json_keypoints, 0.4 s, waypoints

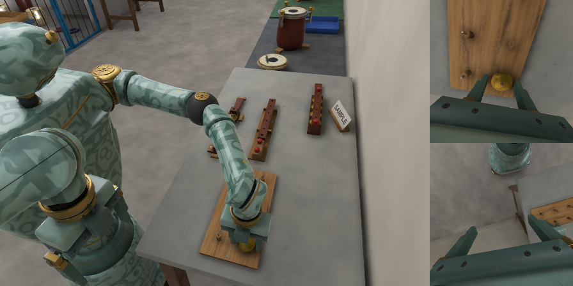R 410 -182 272, 0 0 -100, 0 100 0, 110. L 602 27 32, 0 1 -100, 100 6 0, 54. Base. Camera 706 -316 713, -32 66 -68, 92 37 -7
{"right": {"points": [410.6, -182.4, 392.0, 410.5, -247.4, 272.0, 410.4, -117.4, 272.0]}, "left": {"points": [602.0, 26.5, 152.2, 639.2, 29.7, 32.3, 565.2, 25.2, 32.2]}, "base": [0.0, 0.0, 0.000]}

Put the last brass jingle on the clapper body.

{"right": {"points": [410.5, -182.2, 392.1, 410.4, -247.2, 272.1, 410.4, -117.2, 272.1]}, "left": {"points": [602.1, 26.6, 152.0, 628.5, 29.1, 32.0, 575.6, 26.0, 32.0]}, "base": [0.0, 0.1, 0.000]}
